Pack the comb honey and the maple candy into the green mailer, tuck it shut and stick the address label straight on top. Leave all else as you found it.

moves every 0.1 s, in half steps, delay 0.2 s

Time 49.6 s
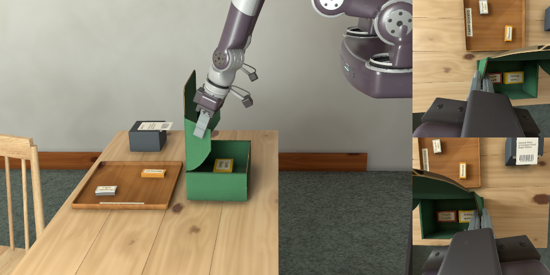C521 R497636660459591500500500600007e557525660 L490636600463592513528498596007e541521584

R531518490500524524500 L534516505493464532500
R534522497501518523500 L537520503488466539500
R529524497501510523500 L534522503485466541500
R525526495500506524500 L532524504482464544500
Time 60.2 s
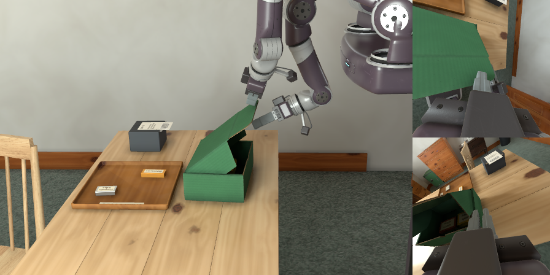C521 R531655667412546510524526593000e565563655 L529627639484581556532450581000e548513600

R424510512483470483500
R419510506482470482500
R416510506482470482500
R417510508482470482500
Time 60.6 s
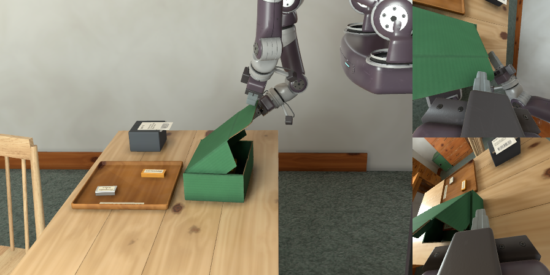C521 R516657672418556485509537592000e562557680 L529627639484581556532450581000e549513600

R418510509482470482500 L503504497
R420510505482470479500 L516520500
R419512498483470480500 L534540503
R424514476484472482500 L545558506
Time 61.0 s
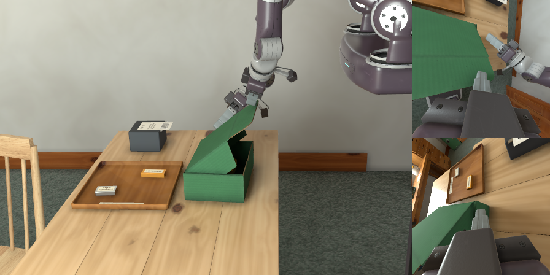C521 R498659673432562461495549587000e556557688 L529627639484581556532450581000e549513600

R429518448486474483500 L545566509
R440518427487480485500 L543572510
R454518418490484488500 L539576512
R476516431492490494500 L533580511
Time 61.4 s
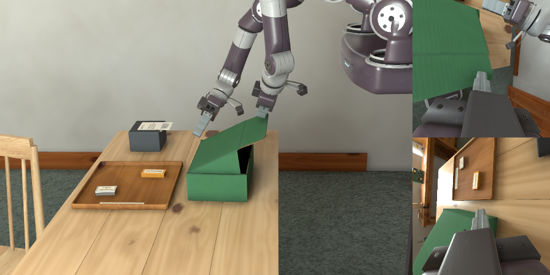C521 R482662666450564442486560579000e547566688 L537640641484581556532451581000e547523606

R497516453496494498500 L528580511
R511516470 L518578508
R517516477 L508574503
R514514485 L500566500
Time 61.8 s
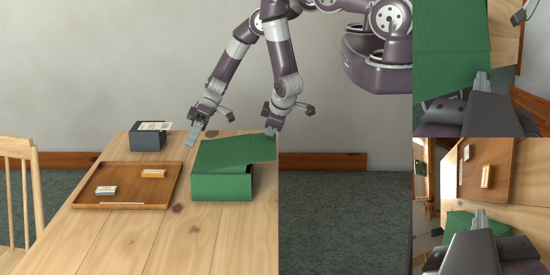C521 R478665653458564436484564575000e544574681 L543656644484581556532451581000e546540615

L494560500
R503502497 L487552500
L483546501
L486536502
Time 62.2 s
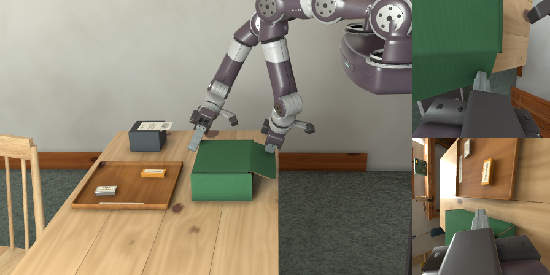C521 R480667651457564436483564575000e544575679 L542669644484581557532450580000e545554616

L494526500
L511506498
L533486495
L548494491
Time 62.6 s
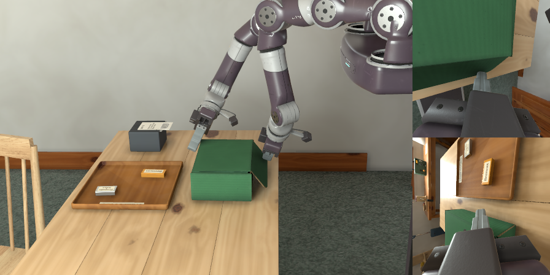C521 R480667651457564436483564575000e544575679 L541675644484581556532450581000e544560615

L549514490
L533518493
L515508495
hold
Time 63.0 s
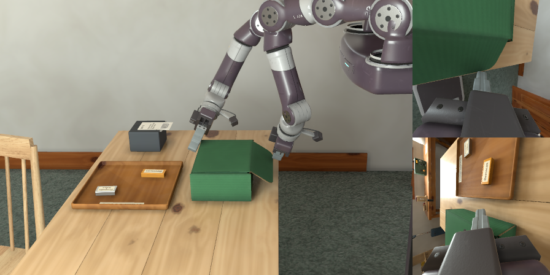C521 R480667651458564436483564575000e544575679 L549675643484581556532451581000e547561619

hold
L502502499
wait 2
R502500496
hold
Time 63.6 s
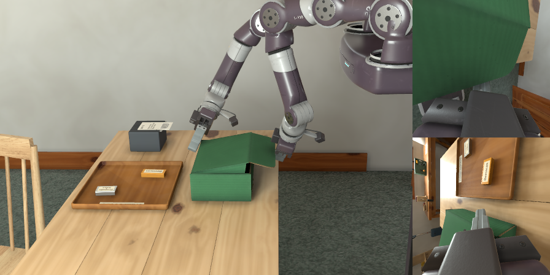C521 R480667651458564436483564575000e544575679 L550675643484581556532451581000e548562619

hold
hold
R504500499500496500500 L496488511503492500500
R506500498500492500500 L488474523504486499500
R509502498501492502500 L474474522502490499500
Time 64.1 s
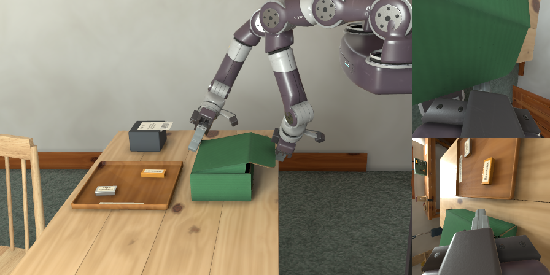C521 R480667651458564436483564575000e544575679 L550675643484581556532451581000e548562619

R509502498501492502500 L461482513500496500500
L453476506
L454464505
L457462505
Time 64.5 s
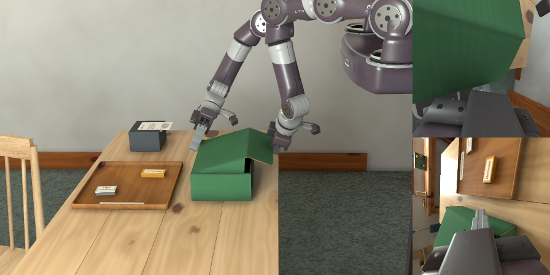C521 R481667651461564434479564574000e544576680 L545670646481581556526449582000e548556620

L457466505
L453476506
L457486505
L479486503
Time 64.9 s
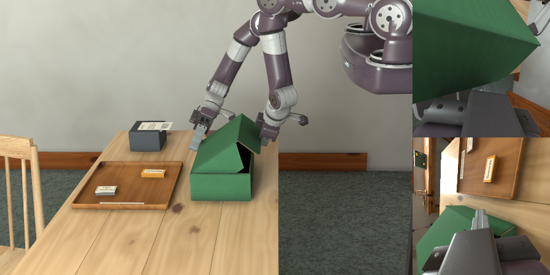C521 R481667651461564433478564574000e544576680 L536662647480581556526449582000e545548616

L507478499
L540460495
L563440491
L570428490501500502500
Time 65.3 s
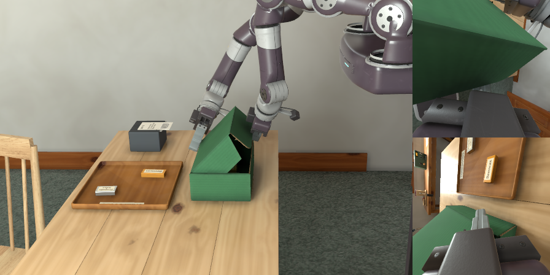C521 R481667651461564433478564574000e544576680 L532658648481581556526449582000e544544614

L562420492501500504500
L527414495502502511500
L490416501503502516500
L463442503502500514500
